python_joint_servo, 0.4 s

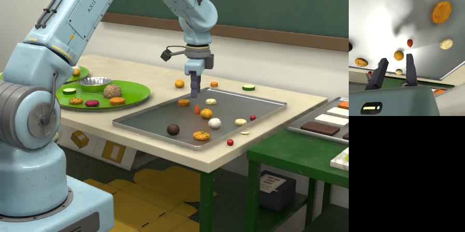R joints -6 39 -6 89 -11 61 44, 623 21 79, 0 0 -100, 88 47 0, 42. Torso joints 402. Camera -417 -755 435, 73 60 -32, 63 -77 0
arm.servo_j([-0.100, 0.688, -0.100, 1.557, -0.198, 1.057, 0.769])
arm.gripper.move(0.042)
torso.move(0.402)

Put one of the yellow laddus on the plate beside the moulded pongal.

arm.servo_j([-0.040, 0.715, -0.101, 1.553, -0.187, 1.029, 0.717])
